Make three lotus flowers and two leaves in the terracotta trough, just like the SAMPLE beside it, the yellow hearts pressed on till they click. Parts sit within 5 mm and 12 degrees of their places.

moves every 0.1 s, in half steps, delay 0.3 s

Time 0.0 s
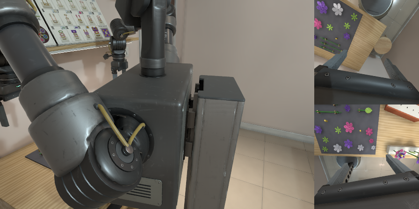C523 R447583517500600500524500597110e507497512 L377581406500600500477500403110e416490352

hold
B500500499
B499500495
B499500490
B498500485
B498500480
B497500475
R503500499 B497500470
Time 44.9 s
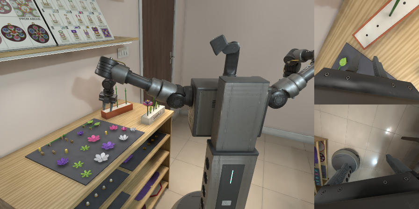C523 R719622567500600500600500499110e728537507 L413646564483597517597519489039e436557495

L474504458461514504500
L475504460461514502500
L475502460461514502500
L475502460461512502500
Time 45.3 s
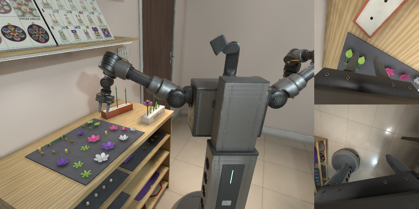C523 R719622567500600500600500499110e728537507 L408647556481598492595517474042e438553507

L475502460461512504500
L476502461463512501500e526504578
L477504467466512500500e530506577
L484512476475510501500
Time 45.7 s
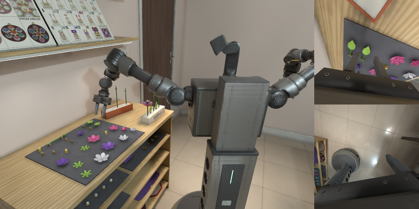C523 R719622567500600500600500499110e728537507 L403647548478592467592509462042e442551522

L491522486485506500500
L496516493
hold
L500500500
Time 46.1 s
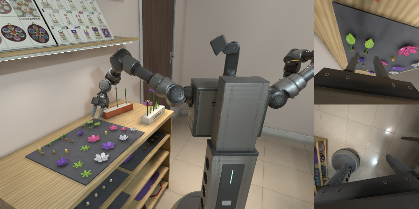C523 R719623567500600500600500499110e728537507 L399649542474583450589500454042e447553536

hold
hold
L502514499500500500497
L502530499
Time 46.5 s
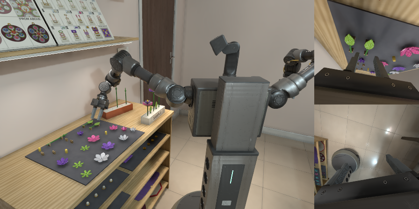C523 R719622567500600500600500499110e728537507 L398651541474582449589500453042e447555538

L502540499
L500538500499500502500
L500532500
L502524499
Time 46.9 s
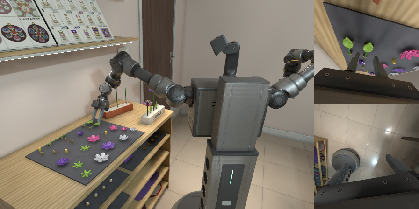C523 R719622567500600500600500499110e728537507 L399655541474582449588499453039e446557539

L500512500
L500504500
hold
L500500500500500500497
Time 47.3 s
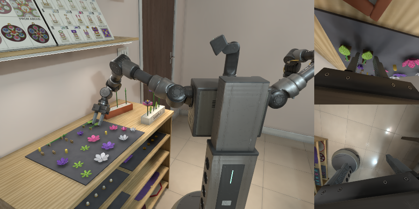C523 R719622567500600500600500499110e728537507 L399661541473581449589500454039e445561541

hold
hold
L500500500500500500497
hold
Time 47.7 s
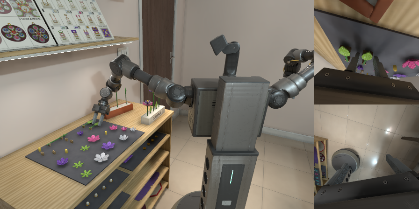C523 R719622567500600500600500499110e728537507 L399661541473582449589500453039e445562541

L502498499500500500497
hold
L500500500500500500496
L500496500
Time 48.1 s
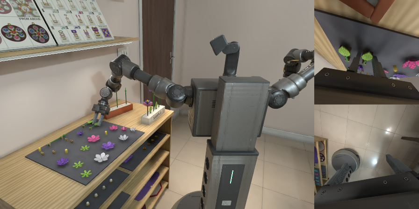C523 R719622567500600500600500499110e728537507 L399661541473582449589500454030e445562541

L500480500
L502460501502500499500
L514448510511496503500
L527448519521490506500
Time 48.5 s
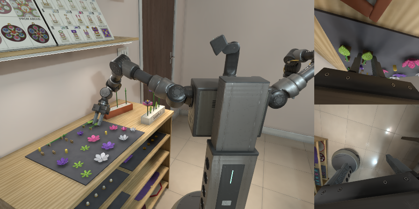C523 R719622567500600500600500499110e728537507 L399660541473582449589500454029e445561541

L536460529528484508500
L540474534531482507500
L542484535533480506500
L543486537533480506500
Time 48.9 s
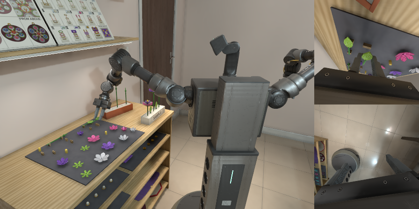C523 R719622567500600500600500499110e728537507 L402650544473586456590507458029e446553535

L541486538531480507500
L541486540531482507500
L542486541533482506500
L541486544533480506500
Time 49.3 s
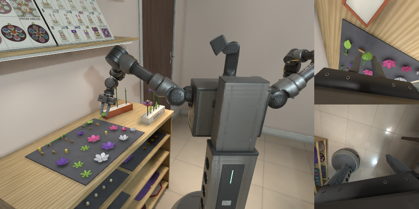C523 R719622567500600500600500499110e728537507 L411647551473593473594520474029e444548523

L539486546533480506500
L537488547533480506500
L536488548533480506500
L534488548533480505500
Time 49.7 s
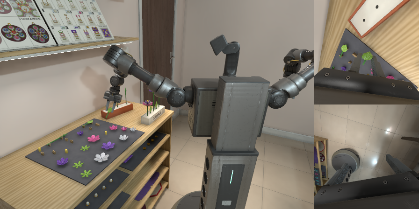C523 R719622567500600500600500499110e728537507 L419644560471595492596529492029e443546514

L532488551533482505500
L533488553533482505500
L531488553533480505500
L529488552533480505500
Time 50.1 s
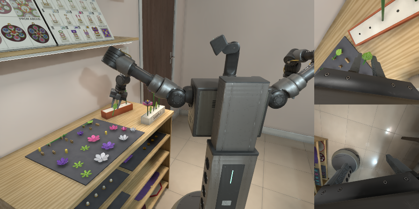C523 R719622567500600500600500499110e728537507 L427641570467594510594532513029e442547510

L527490553535482504500
L525490553535482504500
L520490552535482504500
L516488554535482504500
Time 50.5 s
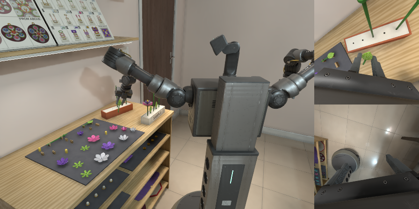C523 R719622567500600500600500499110e728537507 L433639580461588526590530533029e442547512

L511488555535482504500
L504486553535484504500
L494486550535484504500
L487486546534484502500
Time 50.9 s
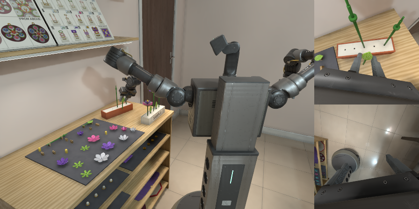C523 R719622567500600500600500499110e728537507 L437637591455579541583521551029e443548518

L477488542534484502500
L474492537532486503500
L479504525522492504500
L488514514513496502500
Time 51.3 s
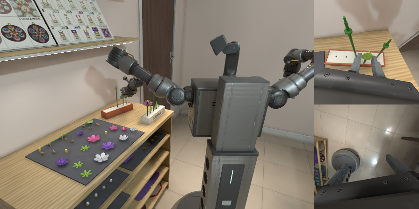C523 R719622567500600500600500499110e728537507 L436634602448566553576509564029e444549524

L494514506506498500500
hold
hold
hold
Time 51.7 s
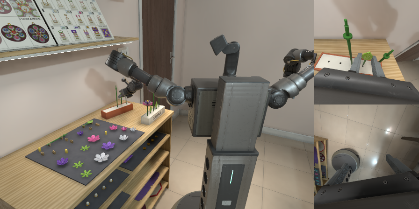C523 R719622567500600500600500499110e728537507 L432635606443558559572501569029e442554526

L501502498
L505504494
L506506492
L504508493
L503510497
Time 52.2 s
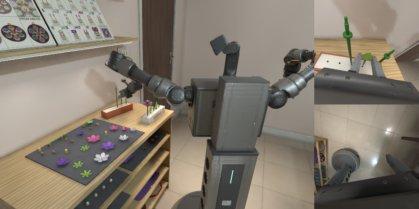C523 R719622567500600500600500499110e728537507 L432636607444557559572500569029e442555526

L502512499
L500512500
L498512501
L500512500
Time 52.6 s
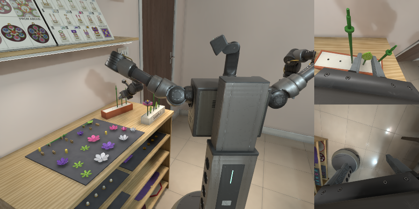C523 R719622567500600500600500499110e728537507 L433637605444558559572500569029e442555527

L500512500
L500512500
L500512500
L500512500
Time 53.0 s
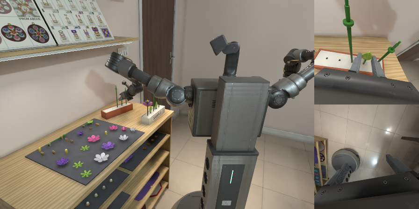C523 R719622567500600500600500499110e728537507 L433640605444558559572500569029e441556528

L500512500
L500512500
L500512500
L500512500
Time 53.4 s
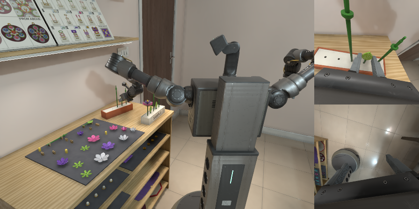C523 R719622567500600500600500499110e728537507 L433642605444558559572500569029e441558529

L502512499
L502512499
L500512500
L500512500
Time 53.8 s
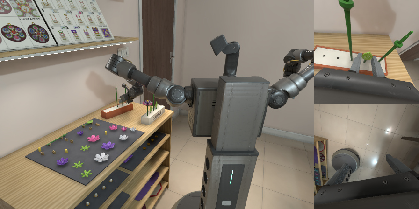C523 R719622567500600500600500499110e728537507 L433645605444558559572500569029e441560530

L500496500
hold
hold
hold
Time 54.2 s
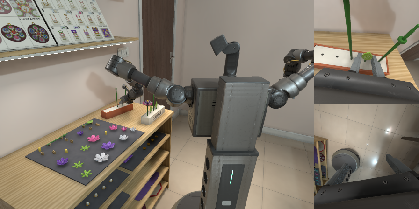C523 R719622567500600500600500499110e728537507 L433647605443557559572500569029e441561531

hold
hold
hold
hold
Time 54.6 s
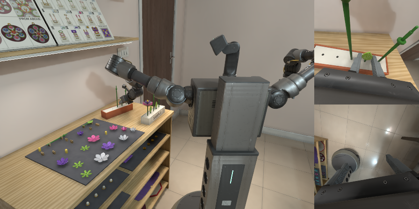C523 R719622567500600500600500499110e728537507 L433646605444558559572500569029e441560530

hold
L500498500500500500511
hold
L500500500
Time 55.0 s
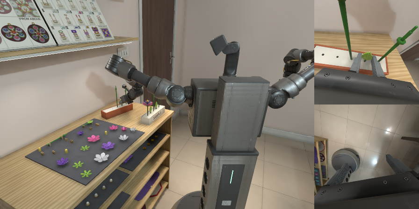C523 R719622567500600500600500499110e728537507 L433646605444558559572500569029e441560530

hold
L505494494
L518482482
L524472463496502501500
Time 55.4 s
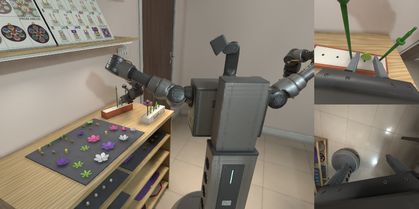C523 R719622567500600500600500499110e728537507 L433646605444558559572500569040e441560530

L520466442490504501500
L499470429481508500500
L466488425472512498500e470502388
L444506427465514496497
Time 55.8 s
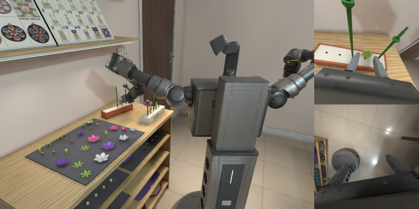C523 R719622567500600500600500499110e728537507 L436642600444558559573501568040e441555527

L438514429463516497500
L441514430463516497500
L439510431463518497500
L438508427463518497497
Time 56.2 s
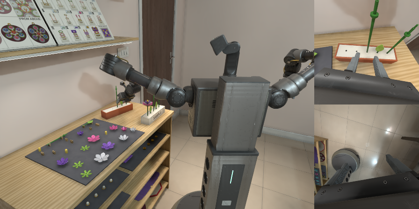C523 R719622567500600500600500499110e728537507 L431640587448568552578512562040e437556509

L437508425463518497500
L437510425463518497500
L440508426466518498500
L442508426466518498497
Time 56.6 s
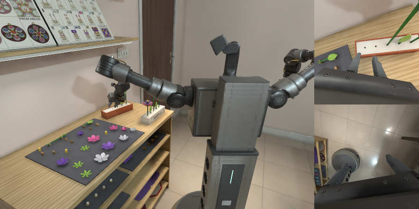C523 R719622567500600500600500498110e728537507 L418642573456581539585524547034e437554494

L440506426465518496500
L440508426465520494500
L439508425465520494500
L439508425465520496500
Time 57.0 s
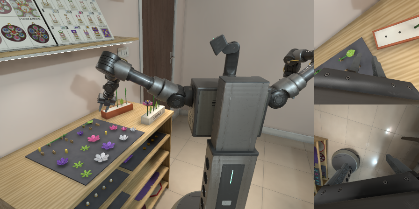C523 R719622567500600500600500499110e728537507 L406644557462589523591532528031e439550490

L439506425465520496500
L439506425465520494497
L441506424467518494500
L440506426467518494500
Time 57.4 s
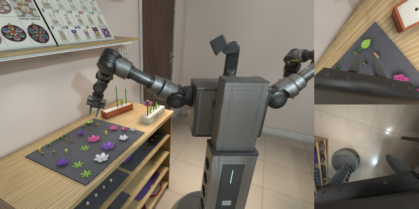C523 R719622567500600500600500499110e728537507 L393646542467594505594532507031e440547492

L440504426467520494500
L439504425466520492500
L439502425467520494500
L439502425466520492500
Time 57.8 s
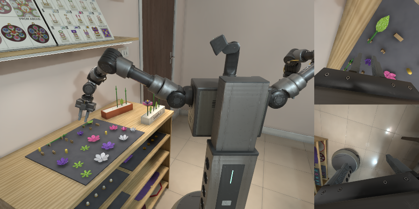C523 R719622567500600500600500499110e728537507 L381647527471595486595527487028e440549500

L440502426466518492497
L440502428466518492500
L443504432469518493500
L453508441473514494500
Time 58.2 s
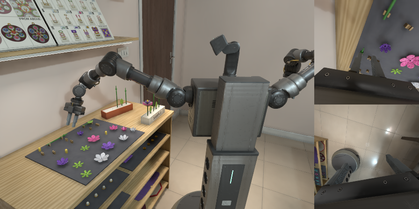C523 R719622567500600500600500499110e728537507 L368648512473591468593516468028e437555510

L470518463482510497500
L486520481491506499500
L496512493
hold
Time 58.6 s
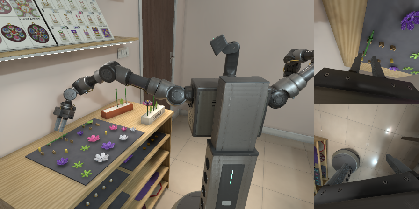C523 R719622567500600500600500499110e728537507 L356649498474584452589502455028e434567519

hold
hold
hold
L500514500
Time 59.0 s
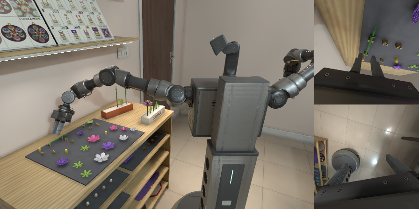C523 R719622567500600500600500499110e728537507 L354651496473582449588500453025e434572520

L500528500
L502540499
L500540500
L500534500
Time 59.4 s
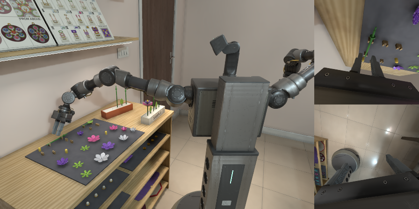C523 R719622567500600500600500499110e728537507 L355653496473582449588500453025e433572520

L500522500
L502512499
L500504500
hold
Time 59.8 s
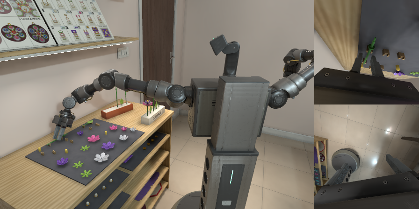C523 R719622567500600500600500499110e728537507 L355661496473582449588500453025e432577520

L500500500500500500475
hold
hold
hold
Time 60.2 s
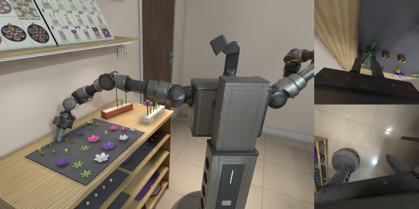C523 R719622567500600500600500499110e728537507 L355662496473582449588500453025e432578520

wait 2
L500496500
L500478500
L503456503502498499500
L515444523513496500500
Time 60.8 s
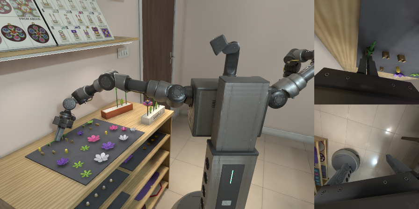C523 R719622567500600500600500499110e728537507 L355662496473582449588500453004e432578520

L528446544523492499500
L539458559532488501500
L543472566535486500500
L545480570539486498500
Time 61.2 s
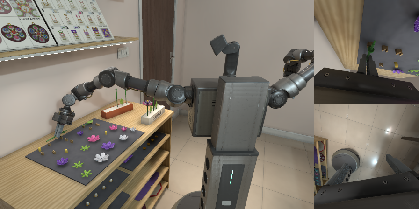C523 R719622567500600500600500499110e728537507 L356655497474584452589501454004e433572519

L545480572539486496500
L547480571539486496500
L546480576539486496500
L546482576539486496500e507482433
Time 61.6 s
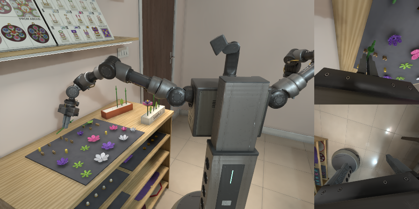C523 R719622567500600500600500498110e728537507 L364648511477593471592512464004e436558510

L546482574537486497500e505492434
L546482574537486497500
L546484574539486496500
L546484574539486496500
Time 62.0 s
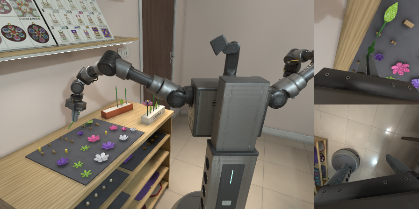C523 R719622567500600500600500499110e728536507 L374644525481598495596518477004e438551498

L545484572539488496500
L545484572539488496500
L546484574538486495500
L546486576538486495500
